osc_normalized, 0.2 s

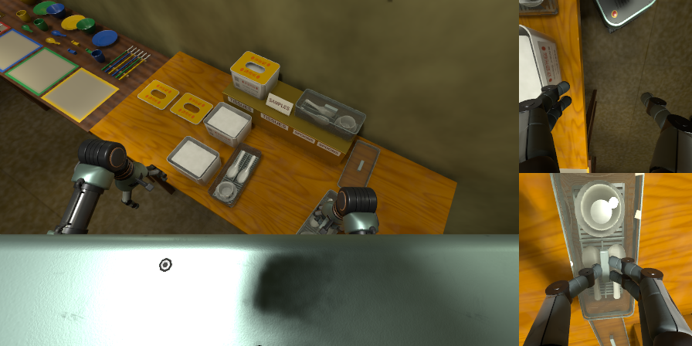R 276 -221 84, 1 5 -100, 65 76 4, 7, tips 0 -13 145, 12 11 147, -12 12 146. L 365 362 147, 0 0 -100, -84 54 0, 102, tips 0 60 145, 12 -59 147, -12 -58 147. Base. Head 0 65. Camera 112 1 834, 42 0 -91, 0 -100 0

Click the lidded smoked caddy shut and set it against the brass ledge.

[-0.006, 0.006, 0.020, -0.001, -0.012, 0.000, 1.00, 0.000, 0.008, -0.006, 0.000, -0.009, -0.004, 0.000, -0.012, -0.002, 0.000, 0.000, 0.000, 0.000, 0.000, 0.000, -0.62, 0.000, 0.000, 0.000, 0.000, 0.000, 0.000, 0.000, 0.000, 0.000, 0.000, 0.000, 0.000, 0.000, 0.000]
